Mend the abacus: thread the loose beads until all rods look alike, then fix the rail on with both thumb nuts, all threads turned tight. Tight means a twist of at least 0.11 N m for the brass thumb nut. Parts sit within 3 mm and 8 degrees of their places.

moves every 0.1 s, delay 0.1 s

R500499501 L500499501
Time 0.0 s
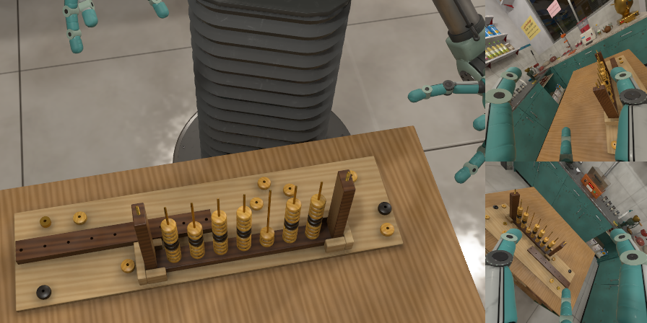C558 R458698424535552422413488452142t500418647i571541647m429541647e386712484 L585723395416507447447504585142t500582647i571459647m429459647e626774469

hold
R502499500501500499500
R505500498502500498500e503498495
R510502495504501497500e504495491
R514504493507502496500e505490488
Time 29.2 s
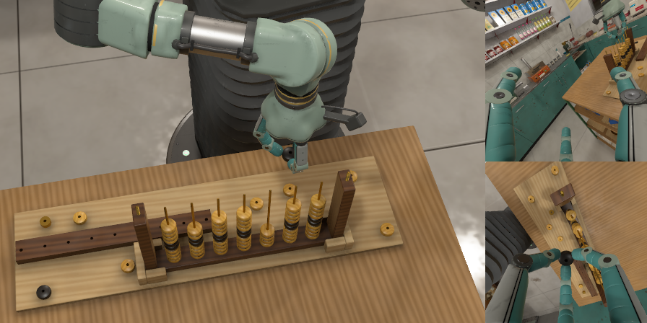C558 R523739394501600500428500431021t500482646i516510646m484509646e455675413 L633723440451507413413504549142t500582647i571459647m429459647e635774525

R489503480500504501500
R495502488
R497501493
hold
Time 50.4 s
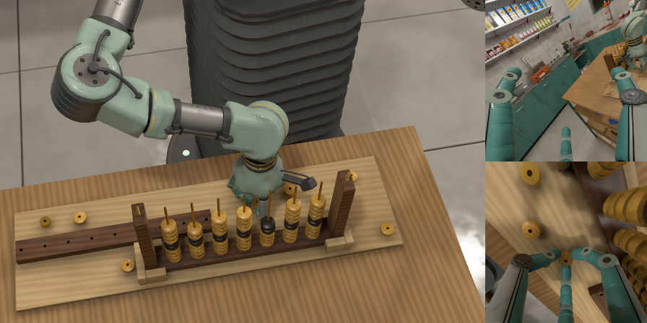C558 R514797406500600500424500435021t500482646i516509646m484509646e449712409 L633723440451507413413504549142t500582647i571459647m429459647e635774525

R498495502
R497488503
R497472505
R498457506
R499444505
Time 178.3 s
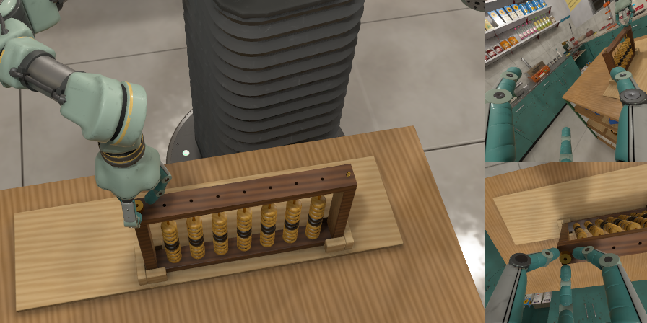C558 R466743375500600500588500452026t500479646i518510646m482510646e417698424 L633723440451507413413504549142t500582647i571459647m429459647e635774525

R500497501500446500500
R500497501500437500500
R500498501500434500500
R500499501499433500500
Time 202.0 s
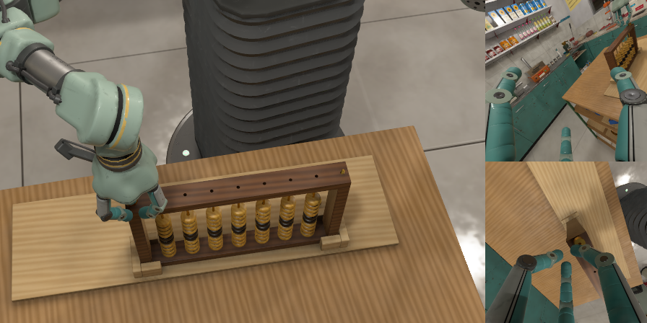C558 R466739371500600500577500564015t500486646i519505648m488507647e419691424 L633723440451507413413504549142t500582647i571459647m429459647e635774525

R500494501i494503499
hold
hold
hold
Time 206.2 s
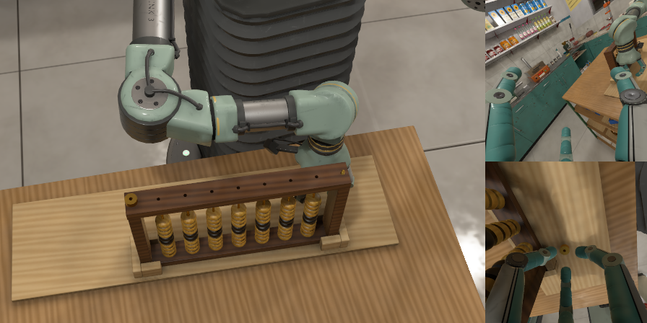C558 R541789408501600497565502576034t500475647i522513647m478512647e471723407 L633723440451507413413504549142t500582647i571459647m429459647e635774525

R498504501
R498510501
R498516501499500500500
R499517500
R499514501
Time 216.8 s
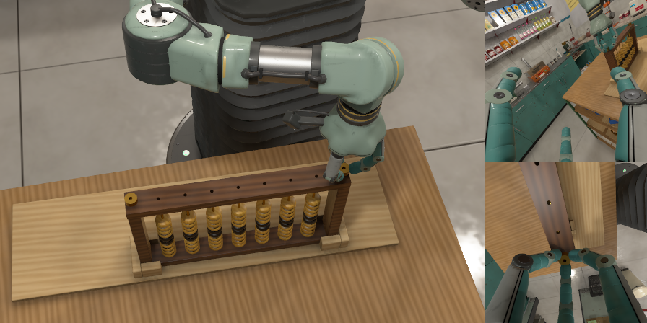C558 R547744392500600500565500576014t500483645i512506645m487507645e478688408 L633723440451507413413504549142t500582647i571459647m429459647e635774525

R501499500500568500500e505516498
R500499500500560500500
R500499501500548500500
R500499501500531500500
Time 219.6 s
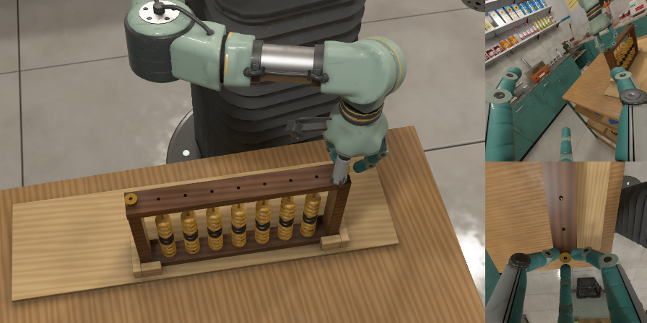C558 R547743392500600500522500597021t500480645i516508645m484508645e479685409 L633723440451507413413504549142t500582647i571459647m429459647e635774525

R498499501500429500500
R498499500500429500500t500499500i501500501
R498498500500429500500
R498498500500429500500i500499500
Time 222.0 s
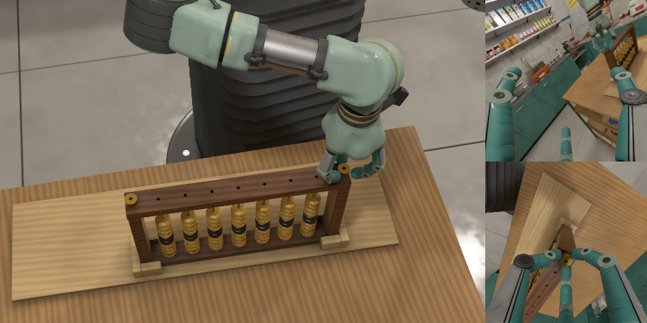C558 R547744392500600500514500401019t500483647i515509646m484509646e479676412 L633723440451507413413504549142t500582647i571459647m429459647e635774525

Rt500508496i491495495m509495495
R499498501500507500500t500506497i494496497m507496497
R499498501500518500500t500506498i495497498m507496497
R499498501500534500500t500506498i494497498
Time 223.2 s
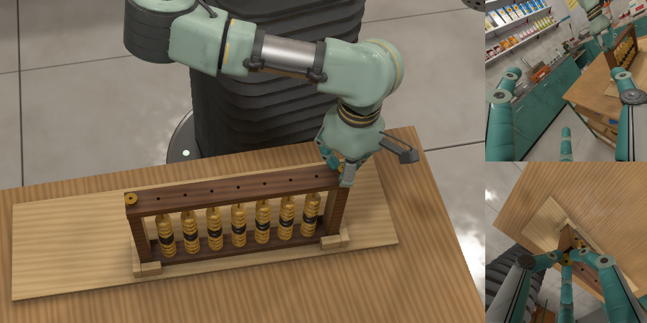C558 R547744392500600500402500479014t500486646i513507646m486509646e478680410 L633723440451507413413504549142t500582647i571459647m429459647e635774525

R499499501500569500500
R499499501500569500500
R499499502500569500500t500505497m507493495
R499498502500570500500
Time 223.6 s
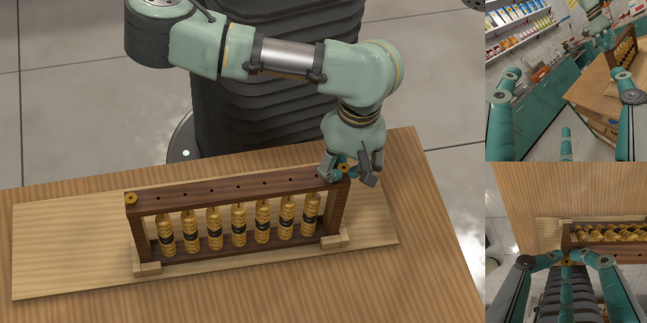C558 R547744392500600500412500547014t500486646i513507645m486509646e478681410 L633723440451507413413504549142t500582647i571459647m429459647e635774525

R499498502500570500500t500506497i491498496m507492495
R500498502500570500500t500507497i489497495m509491495e502513497
R500498501500569500500
R500498501500569500500m509491494
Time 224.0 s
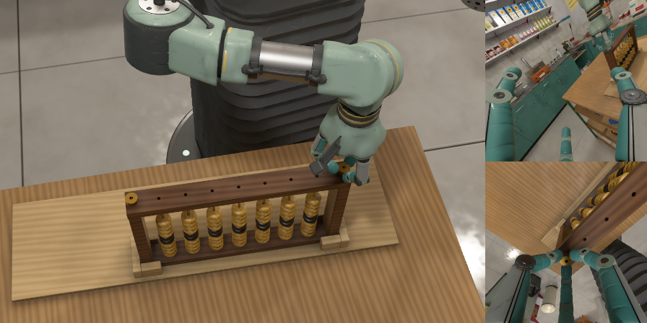C558 R547744392500600500472500596014t500486646i513507645m486508646e478684409 L633723440451507413413504549142t500582647i571459647m429459647e635774525

R500498501500569500500t500508496
R500498502499569500500
R500498501499570500500
R499498501500570499500
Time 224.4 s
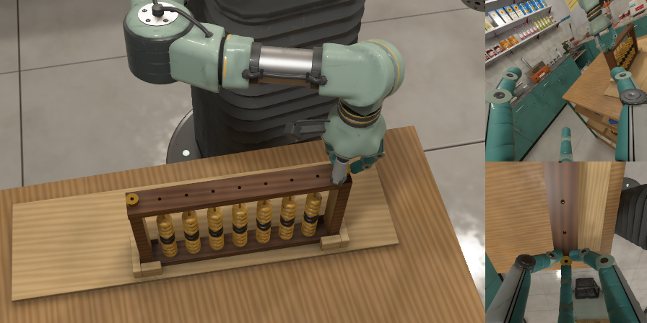C558 R547744392500600500549500587014t500485646i513507645m486508646e478687408 L633723440451507413413504549142t500582647i571459647m429459647e635774525

R500498501500570499500
R499498501500569499500
R499498501500569500500
R499498501500564500500
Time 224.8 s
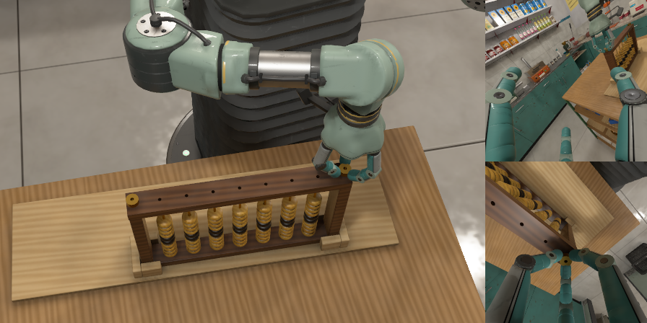C558 R547744392500600500597500525014t500485646i512507645m486508646e478691407 L633723440451507413413504549142t500582647i571459647m429459647e635774525

R499498501500555500500
R499498501500539500500
R499498501500522500500
Rt500505498i493500497m507495496
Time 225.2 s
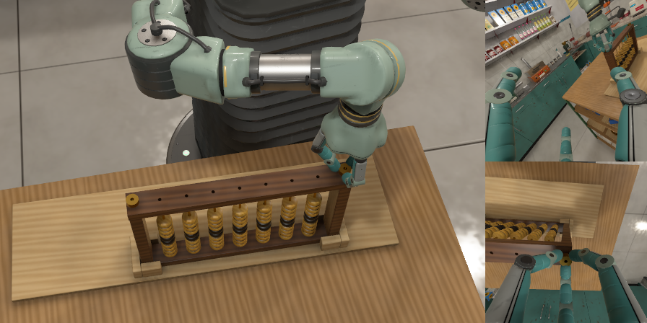C558 R547744392500600500594500467014t500485646i512507645m486508646e479694407 L634723440451507413413504549142t500582647i571459647m429459647e635774525

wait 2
Ri494499497
Rt500504498i495499498m506496497
Rt500501499i498500499m502499499
Rt500499500i501500500m499500500
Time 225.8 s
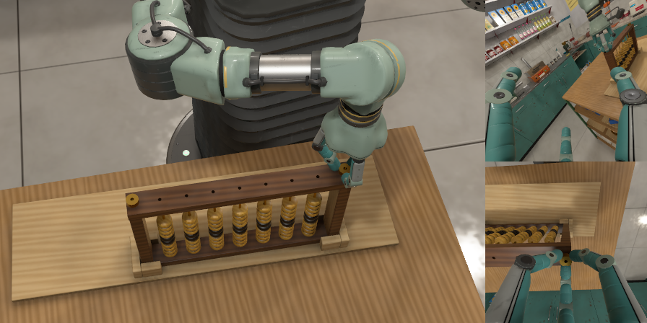C558 R547744392500600500593500462016t500484646i513508645m485508646e479694407 L633723440451507413413504549142t500582647i571459647m429459647e635774525

Rt500498500i502501500m498501500
Rt500497500i503502500m497501500
Rt500497500m497502500
Rm499501500
Rt500498500i502501500m499501500
R498499501500498500500t500498500i502501501
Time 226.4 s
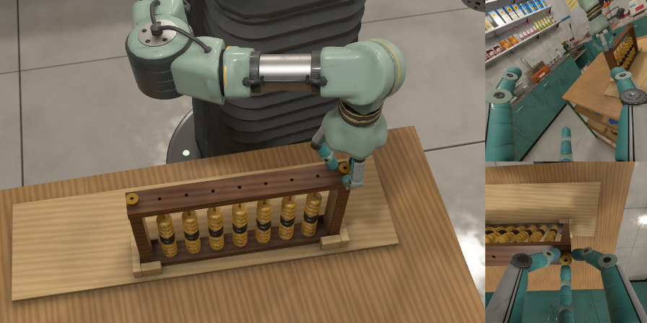C558 R547744392500600500593500462023t500480646i516509646m482510646e479694407 L633723440451507413413504549142t500582647i571459647m429459647e635774525

R498499501500488500500i502501501
R498498501500474500500i502501501
R499497501500457500500
R499497501500443500500
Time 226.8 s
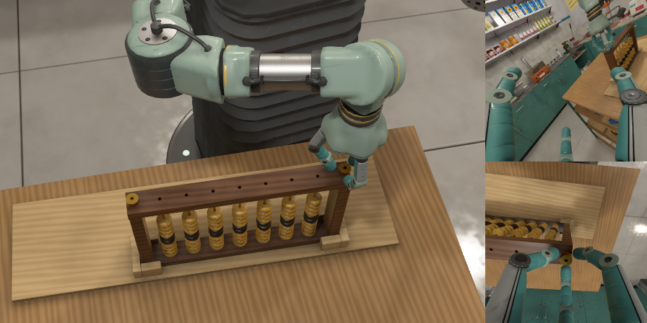C558 R547744392500600500598500479026t500479646i518511646m481510646e479694407 L633723440451507413413504549142t500582647i571459647m429459647e635774525

R499498501500435499500
R498498501500431499500
R498498501500430500500
R498499500499430500500
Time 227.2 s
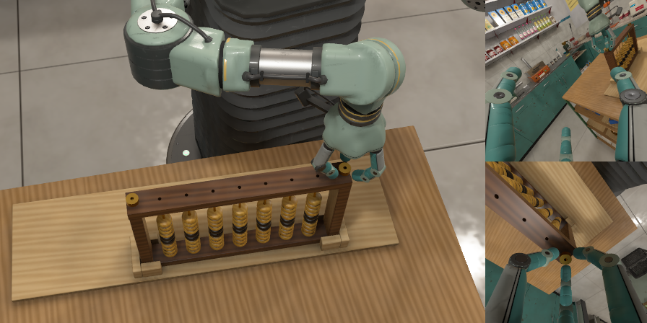C558 R547743392500600500587500550027t500479646i518511647m481510646e478690408 L633723440451507413413504549142t500582647i571459647m429459647e635774525

R499499501499430500500
R499499501500430500500
R498499501500429500500
R498498500500429500500
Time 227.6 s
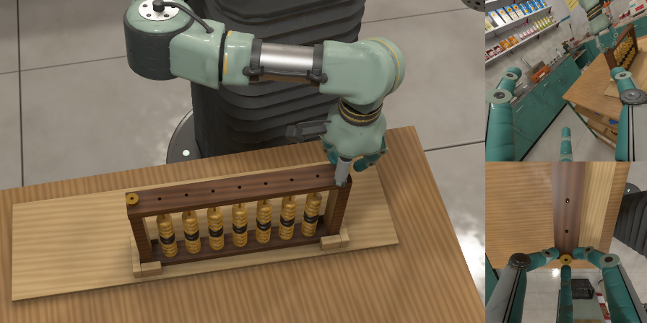C558 R547744392500600500524500597027t500479646i518511647m481510646e478686409 L633723440451507413413504549142t500582647i571459647m429459647e635774525

R498498501500430500500
R498499501500430500500
R499498501500430500500
R499499501500430500500
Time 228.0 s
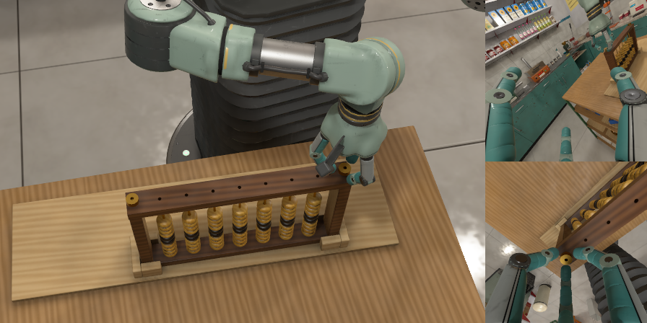C558 R547744392500600500446500584027t500479646i518511647m481510646e478682409 L633723440451507413413504549142t500582647i571459647m429459647e635774525

R499498500500430500500
R498499501500430500500
R498499501500429500500
R498499501500429500500e502498501
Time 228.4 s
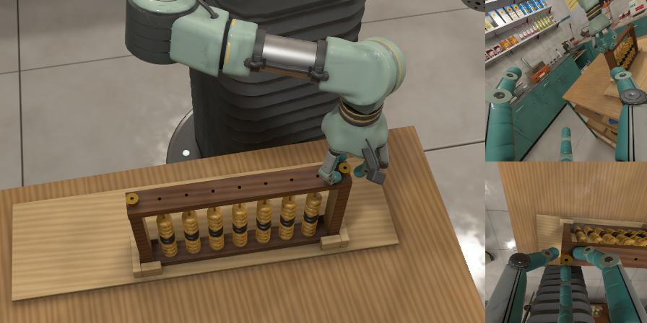C558 R547743392500600500402500519027t500479646i518511647m481510646e479680410 L633723440451507413413504549142t500582647i571459647m429459647e635774525

R499499500500430499500
R499499500500430499500
R498499500500430500500
R498498501500430500500
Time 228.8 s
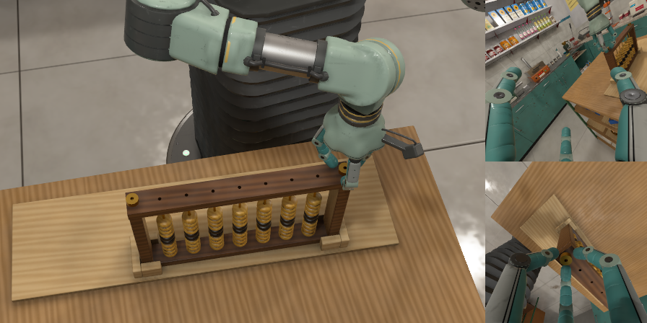C558 R547744392500600500419500442027t500479646i518511647m481510646e479679411 L633723440451507413413504549142t500582647i571459647m429459647e635774525

R499499501500430500500
R499500501500431500500
R498500501500440500500
R498500501500451500500
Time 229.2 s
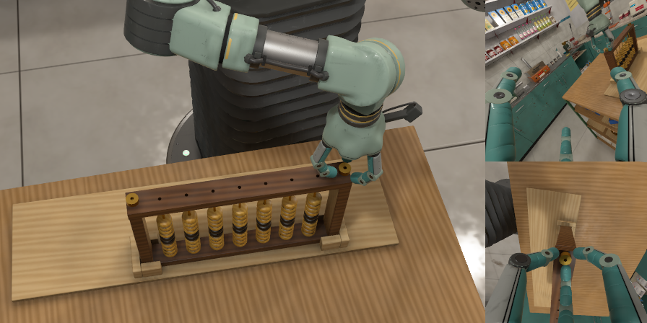C558 R547744392500600500485500401027t500479646i518511647m481510646e479677411 L633723440451507413413504549142t500582647i571459647m429459647e635774525

R498499501500469500500
hold
R499499501
Rt500504500i497498500m503499500
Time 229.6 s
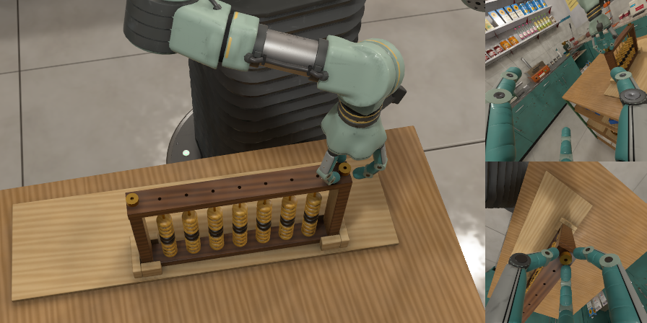C558 R547744392500600500520500402027t500479646i518511647m481510646e479676411 L633723440451507413413504549142t500582647i571459647m429459647e635774525

Ri496497500m504498500
Rt500504500i496497500
Rt500503500i497498500m503498500
Rt500503499i496498498m503498499
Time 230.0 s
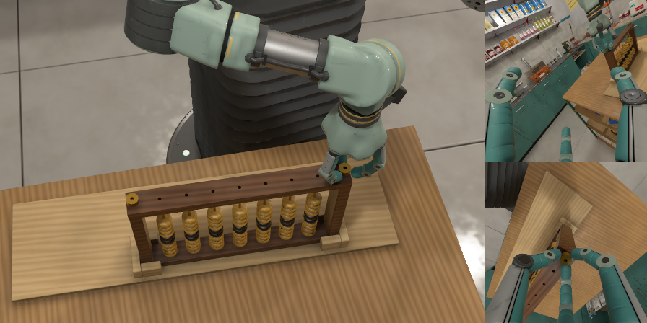C558 R547744392500600500520500402018t500483647i515508647m485509646e480676411 L633723440451507413413504549142t500582647i571459647m429459647e635774525

Rt500506497i492496495m507496496
R498499501500502500500t500506497m507496496
R498499501500512500500t500507497i492495496
R498498501500526499500
R498498501499543499500t500506498
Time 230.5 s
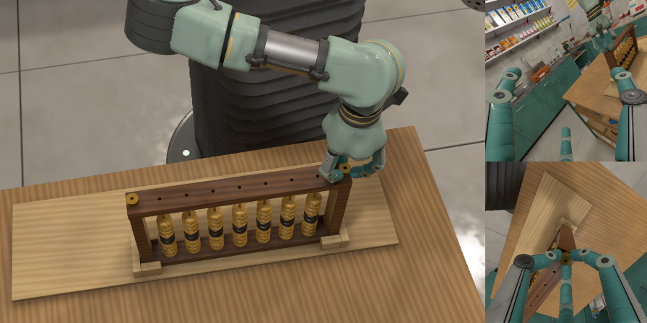C558 R547744392500600500514500401015t500484646i513507646m487508645e480676411 L633723440451507413413504549142t500582647i571459647m429459647e635774525

R498498501499557500500m506495497
R499498501500565500500
R499498501500569500500t500507497i491495496m506494497
R499498501500570499500t500508496i489495495m508494496
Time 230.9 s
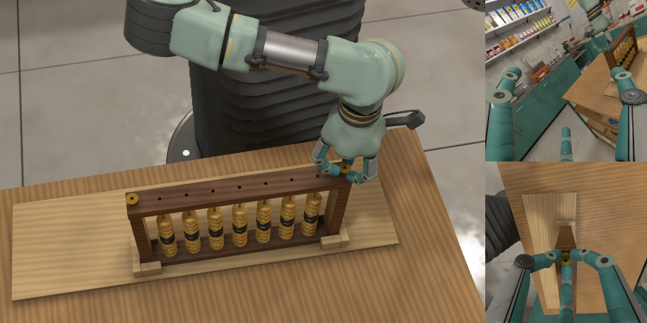C558 R547744392500600500452500412015t500484646i514507646m487508645e479677411 L633723440451507413413504549142t500582647i571459647m429459647e635774525

R498499501500570499500t500509496m510493495
R498499501500570499500i489494494e499509497
R499498501500570500500
R499498501500570500500
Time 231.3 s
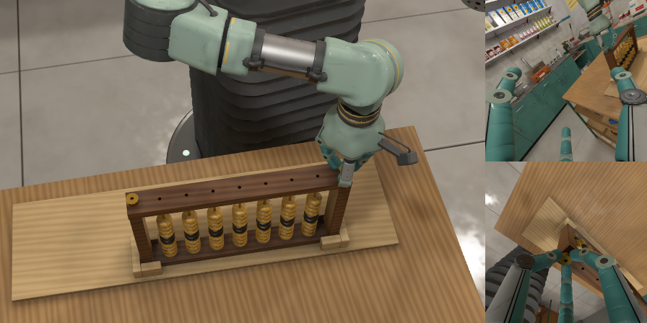C558 R547744392500600500404500474014t500485646i513508646m487508646e478679410 L633723440451507413413504549142t500582647i571459647m429459647e635774525

R499498501500570500500
R499498501500570500500
R499499501500570500500t500507497i490494495m508493495
R499498501500570500500i491494495
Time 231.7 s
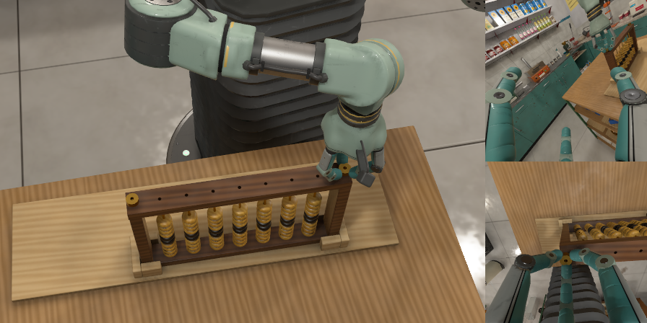C558 R547744392500600500414500551014t500485646i513508646m487508646e478681410 L633723440451507413413504549142t500582647i571459647m429459647e635774525

R499498500500570500500m507493495e501512497
R499498501500570500500
R499499501500570500500i491495495
R499498501499570500500
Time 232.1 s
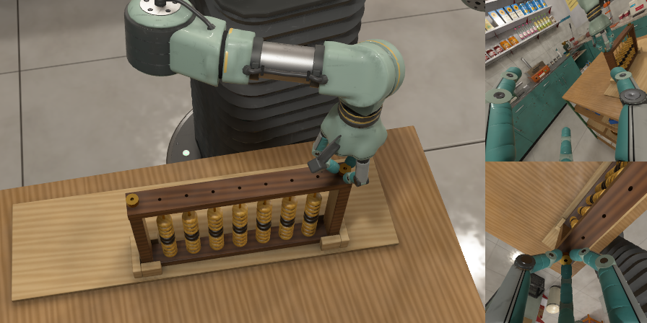C558 R547744392500600500478500597014t500485646i513507646m487508645e478684409 L633723440451507413413504549142t500582647i571459647m429459647e635774525

R499498501500570500500
R499498501500570499500
R498498501500570499500
R498498501500570500500
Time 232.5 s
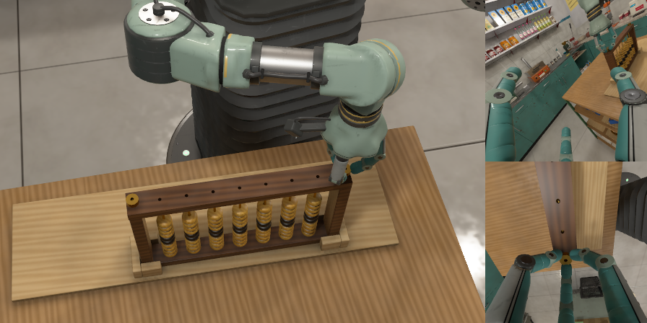C558 R547744392500600500555500584014t500484646i513507646m487508645e478687408 L633723440451507413413504549142t500582647i571459647m429459647e635774525

R498498501500570500500
R499498500500570500500
R498498501500569500500
R498498501500560500500
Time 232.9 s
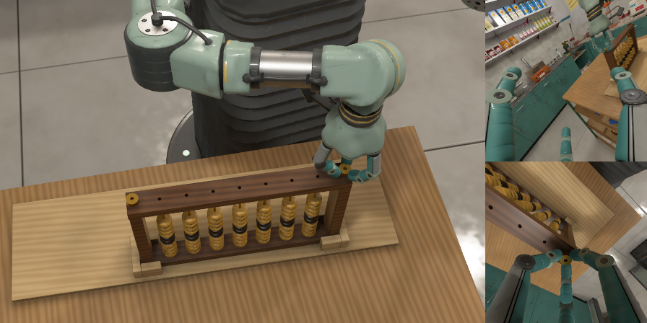C558 R547744392500600500598500518014t500485646i513507646m487508645e478691408 L634723440451507413413503549142t500582647i571459647m429459647e635774525

R498498501500549500500
R498498501500531500500
Rt500505497i494497497m504494497
hold
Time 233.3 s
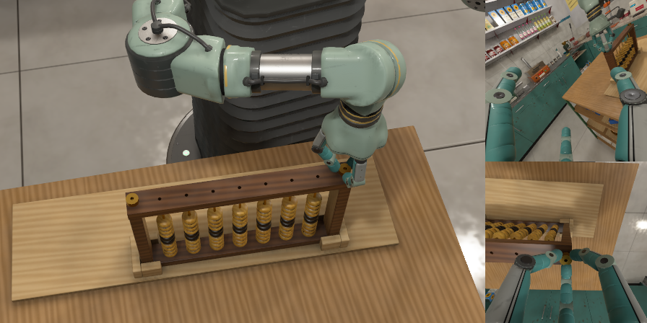C558 R547744392500600500594500466014t500485646i513508646m487508645e479693407 L634723440451507413413504549142t500582647i571459647m429459647e635774525

hold
Rt500506497i493496496m505494497
hold
Rt500503499i496498499m503497499
Rt500499500i500500501m501500500
Rt500498500i501501500m499501500
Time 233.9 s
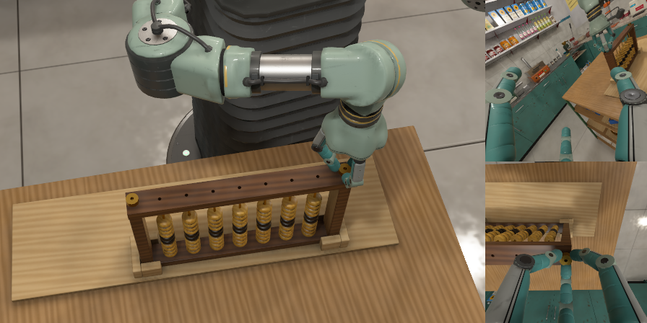C558 R547744392500600500593500464015t500484646i513508646m486508646e479694407 L633723440451507413413504549142t500582647i571459647m429459647e635774525

Rt500497500i502501500m497501500
Rt500497500i503501499m497501499
R499499501
Rt500498500i503501500m498501500
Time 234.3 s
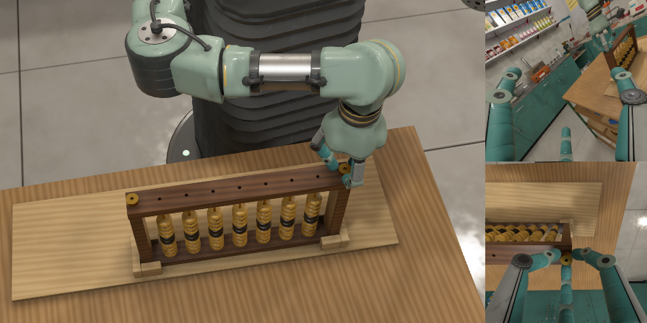C558 R547744392500600500593500464021t500481646i516509647m484509646e479694407 L633723440451507413413504549142t500582647i571459647m429459647e635774525

Rt500498500
R499499501500493499500i502501500m498501501
R499498501500481499500i501501500
R498498501500465500500
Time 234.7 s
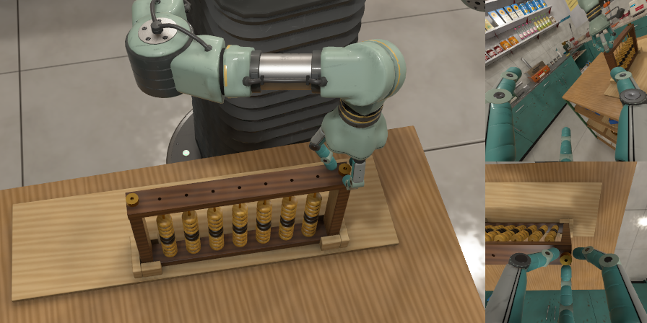C558 R547744392500600500594500466025t500479646i518510646m482510646e479694407 L633723440451507413413504549142t500582647i571459647m429459647e635774525

R498497501499449500500
R498497501499438500500
R499498501500433500500
R499498500500431500500
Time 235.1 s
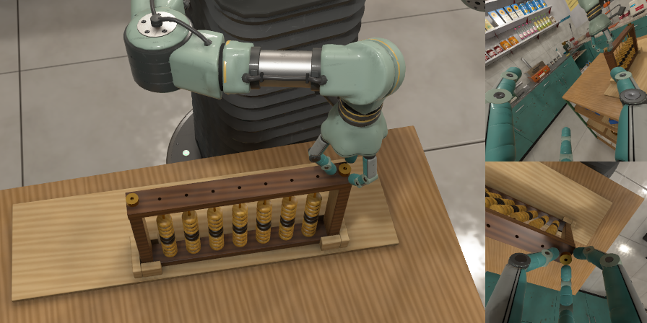C558 R547744392500600500599500515027t500479646i519511646m482511646e478691408 L633723440451507413413504549142t500582647i571459647m429459647e635774525

R498499501500430500500
R498499501500430500500
R498499501500430500500e502493502
R499499501500430500500
